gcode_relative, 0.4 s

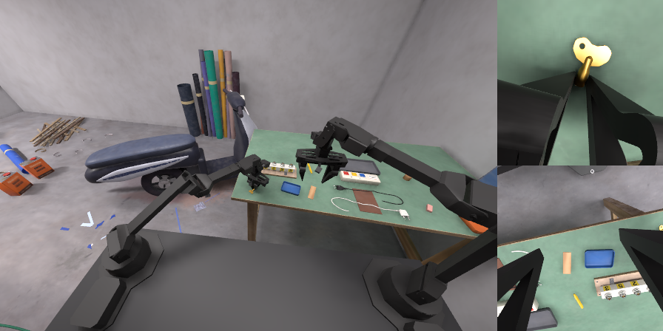R 307 -169 1091, -1 2 -100, 4 100 2, 66. L 479 46 812, 1 0 -100, 53 85 1, 11. Camera -124 10 1514, 74 8 -66, 11 -99 0

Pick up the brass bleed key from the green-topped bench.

T2 G91 G1 X-1.1 Y-1.8 Z0.0 A-0.1 B0.0 C-0.2 S3.0
